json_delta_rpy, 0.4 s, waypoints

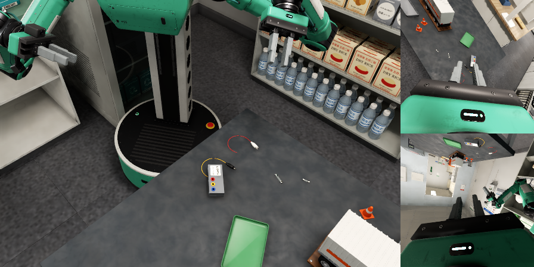R 533 -48 295, 15 97 -21, -90 5 -42, 26. L 414 460 284, 80 0 -60, 22 -93 30, 26. Camera 1131 416 779, -65 -14 -74, -21 98 0

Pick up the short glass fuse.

{"right": {"position": {"x": -1.0, "y": 5.3, "z": -42.5}, "rotation": {"roll": -16.6, "pitch": -9.0, "yaw": 18.7}}, "left": {"position": {"x": 55.3, "y": 40.1, "z": -92.9}, "rotation": {"roll": 2.7, "pitch": 9.3, "yaw": 23.0}}}
